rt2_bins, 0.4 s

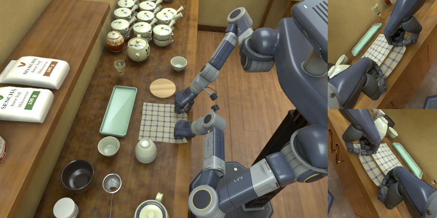R 332 -232 -5, 1 1 -100, 95 33 1, 0, tips 17 38 106, 19 54 107, 7 44 74, -10 40 66, -21 39 59. L 348 -96 -4, 1 -1 -100, -84 55 -1, 0, tips 17 -37 107, 19 -54 107, 6 -43 74, -9 -40 66, -21 -39 60. Base. Camera 509 486 952, -7 -61 -79, -100 8 3

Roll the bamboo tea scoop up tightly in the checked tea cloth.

0 128 128 128 128 128 128 255 128 133 128 128 128 128 128 128 128 128 128 128 128 128 128 128 128 128 128 128 128 255 127 123 128 128 128 128 128 128 128 128 128 128 128 128 128 128 128 128
